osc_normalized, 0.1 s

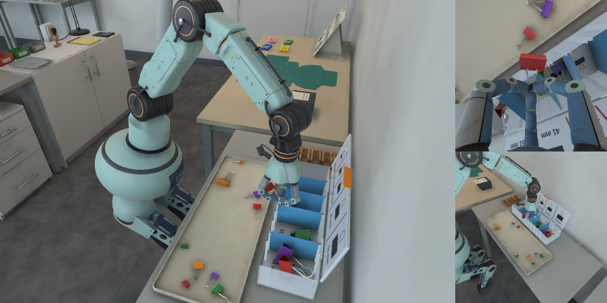R 437 -248 102, 0 0 -100, 94 34 0, 9, tips 0 -14 132, 10 6 132, -10 6 132. Base. Camera 443 -885 714, -19 79 -59, 97 23 0

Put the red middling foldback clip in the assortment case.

[0.118, 0.043, -0.011, 0.001, -0.001, -0.019, 1.00, 0.000, 0.000, 0.000, 0.000, 0.000, 0.000, 0.000, 0.000, 0.000, 0.000, 0.000, 0.000]
